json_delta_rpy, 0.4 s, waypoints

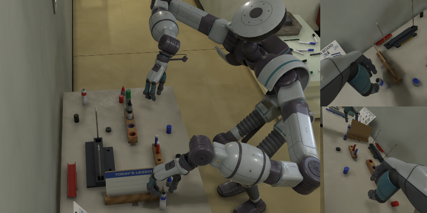R 589 -130 132, 1 0 -100, 89 45 1, 32, tips 21 32 153, 33 84 154, 9 85 154. L 801 428 124, 0 -1 -100, -95 30 0, 33, tips 21 -32 153, 33 -85 154, 9 -84 155. Base. Camera 1306 1384 1384, -35 -70 -62, -91 41 4

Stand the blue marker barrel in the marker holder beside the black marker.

{"right": {"position": {"x": -0.1, "y": 0.0, "z": 0.1}, "thumb": {"thumb_x": -0.2, "thumb_y": -0.3, "thumb_z": 0.0}, "index": {"index_x": 0.0, "index_y": 0.4, "index_z": 0.0}, "middle": {"middle_x": 0.0, "middle_y": 0.1, "middle_z": -0.2}}, "left": {"position": {"x": -3.3, "y": -4.6, "z": -37.1}, "rotation": {"roll": 0.1, "pitch": -0.1, "yaw": -0.1}, "thumb": {"thumb_x": 0.0, "thumb_y": -1.0, "thumb_z": 0.0}, "index": {"index_x": 0.2, "index_y": -0.5, "index_z": 0.0}, "middle": {"middle_x": 0.0, "middle_y": 2.0, "middle_z": 0.0}}, "base": {"forward": -0.1, "left": -0.1, "turn_left": 0.0}}
